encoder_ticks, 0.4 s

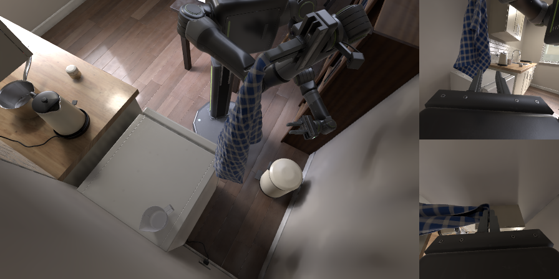R joints 93 -13 70 -100 -109 109, 546 -143 765, 21 -98 0, 3 1 100, 2. L joints 19 17 66 118 -98 86, 490 144 189, -8 -97 21, -100 8 0, 29. Torso joints 855. Camera 836 -354 1103, -38 11 -92, 25 97 1
3109,1895,2842,910,806,3286,2,2259,2236,2798,3388,933,3029,29,855

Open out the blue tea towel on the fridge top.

3109,1895,2842,910,806,3285,0,2259,2236,2798,3388,933,3029,29,855
